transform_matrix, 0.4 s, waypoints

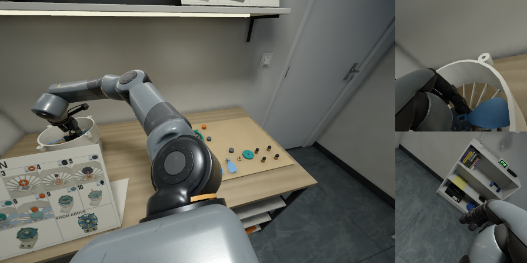R 435 -267 267, 0 0 -100, 100 1 0, 96, tips 17 -13 122, 29 106 123, 6 107 125, -18 107 121. L -375 700 139, 1 7 -100, 64 -77 -5, 2, tips 17 -34 124, 25 -59 125, 6 -44 65, -13 -42 58. Base. Head 76 40. Camera 71 83 553, 19 75 -64, 97 -24 0
right matrix: -0.005 1.000 -0.005 0.435 1.000 0.005 -0.002 -0.267 -0.002 -0.005 -1.000 0.267; gripper: 0.096; thumb: 0.017 -0.013 0.122; index: 0.029 0.106 0.123; middle: 0.006 0.107 0.125; ring: -0.018 0.107 0.121
left matrix: 0.769 0.639 0.012 -0.375 0.637 -0.768 0.074 0.700 0.057 -0.049 -0.997 0.139; gripper: 0.002; thumb: 0.017 -0.034 0.124; index: 0.025 -0.059 0.125; middle: 0.006 -0.044 0.065; ring: -0.013 -0.042 0.058
base: 0.000 0.000 0.000
head: 1.327 0.691

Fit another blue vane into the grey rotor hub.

right matrix: 0.002 1.000 0.000 0.436 1.000 -0.002 0.000 -0.267 0.000 0.000 -1.000 0.267; index: 0.029 0.106 0.124
left matrix: 0.764 0.646 0.012 -0.375 0.643 -0.762 0.074 0.700 0.057 -0.049 -0.997 0.138; gripper: 0.006; thumb: 0.017 -0.031 0.124; index: 0.025 -0.062 0.125; middle: 0.006 -0.044 0.068; ring: -0.013 -0.041 0.059
